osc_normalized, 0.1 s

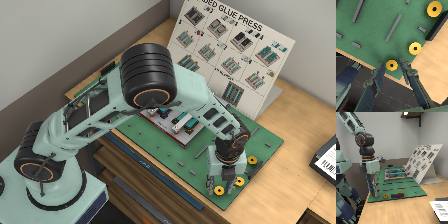R 332 -319 42, 0 0 -100, 62 -79 0, 40. Base. Camera -250 -516 1137, 52 34 -78, 56 -83 1

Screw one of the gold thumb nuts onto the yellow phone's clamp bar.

[0.000, 0.000, 0.000, 0.000, 0.000, 0.000, 0.42, 0.000, 0.000, 0.000]
